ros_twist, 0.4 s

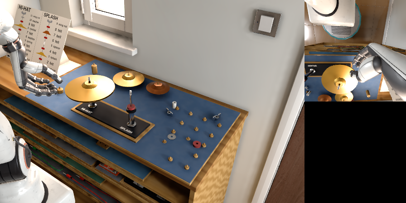R 396 182 161, 68 -47 -56, -45 33 -83, 24, tips 21 45 176, 30 91 178, 6 91 178, -18 95 172, -39 93 155. Base. Camera -180 -644 752, 68 45 -58, 56 -83 2

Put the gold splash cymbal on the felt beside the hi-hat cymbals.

twist: {linear: {x: 0.088, y: -0.030, z: 0.049}, angular: {x: 0.23, y: -0.07, z: -0.86}}
gripper: {position: 0.024}
thumb: {thumb_x: 0.000, thumb_y: -0.003, thumb_z: 0.000}
index: {index_x: 0.000, index_y: 0.000, index_z: 0.000}
middle: {middle_x: 0.000, middle_y: 0.000, middle_z: 0.000}
ring: {ring_x: 0.000, ring_y: -0.006, ring_z: 0.000}
little: {little_x: 0.000, little_y: 0.000, little_z: 0.000}
cmd_vel: {linear: {x: 0.000, y: 0.000}, angular: {z: 0.000}}
